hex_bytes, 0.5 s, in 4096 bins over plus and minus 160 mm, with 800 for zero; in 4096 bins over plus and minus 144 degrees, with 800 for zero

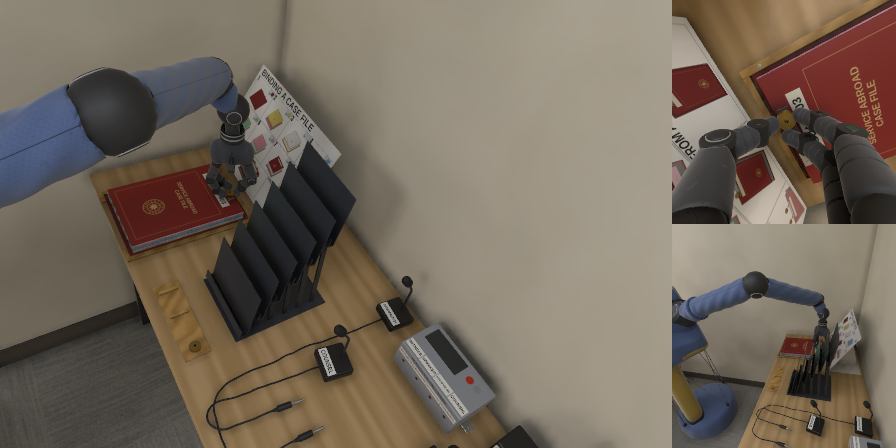R -123 955 958, -1 100 0, -100 -1 -5, 8, tips 0 -17 176, 15 20 179, -15 8 175. Base. Camera 1014, 13 73 67, 98 -18 0

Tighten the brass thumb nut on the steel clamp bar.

80F7FF7F87FE7FEB1AFFF8008008008008128068008008007FB8017FF
